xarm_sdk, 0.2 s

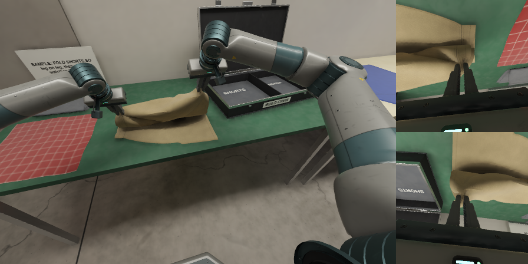R 725 -184 213, 57 0 -82, 0 100 0, 9. L 769 183 121, 56 1 -83, 0 100 1, 10. Base. Head -14 43. Camera 137 -21 524, 71 -18 -68, -25 -97 0
right.set_servo_cartesian([725.5, -184.0, 213.3, 179.9, 35.0, 179.9])
right.set_gripper_position(58)
left.set_servo_cartesian([769.2, 182.8, 121.2, 179.6, 34.0, 180.0])
left.set_gripper_position(65)
base.move(0.0, 0.0, 0.0)
head.move(-14.4, 43.0)

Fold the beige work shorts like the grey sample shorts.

right.set_servo_cartesian([696.3, -185.6, 187.3, 180.2, 38.0, 180.1])
right.set_gripper_position(32)
left.set_servo_cartesian([759.0, 184.2, 109.6, 180.0, 41.1, 180.2])
left.set_gripper_position(35)
